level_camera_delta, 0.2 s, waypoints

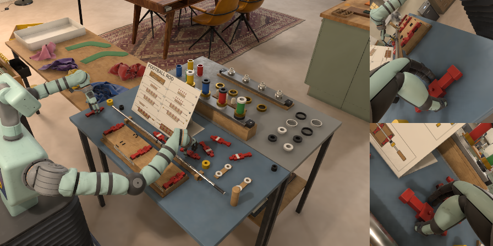R 27 1083 1085, 0 100 0, 60 0 80, 48, tips 13 8 105, 18 69 105, 3 68 105. L -530 1083 1423, 0 100 -1, -69 0 73, 44, tips 12 -11 104, 18 -68 105, 3 -68 105. Base. Camera 1089, 0 64 77, 100 0 0

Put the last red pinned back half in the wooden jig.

R500504500500500500491t499505500i500495500m500495500 L500504499500500500492t500496500i500505500m500505500 B500500500
